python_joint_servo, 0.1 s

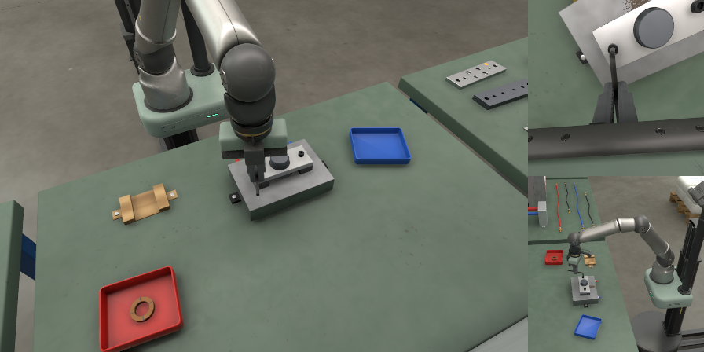R joints -23 33 -22 76 12 74 22, 617 97 969, 0 0 -100, 35 94 0, 5. Torso joints 406. Camera 990 -28 1443, -59 22 -77, 39 92 -4
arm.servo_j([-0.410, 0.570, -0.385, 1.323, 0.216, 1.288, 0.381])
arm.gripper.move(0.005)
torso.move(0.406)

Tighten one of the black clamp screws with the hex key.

arm.servo_j([-0.418, 0.560, -0.412, 1.344, 0.227, 1.282, 0.481])
arm.gripper.move(0.000)
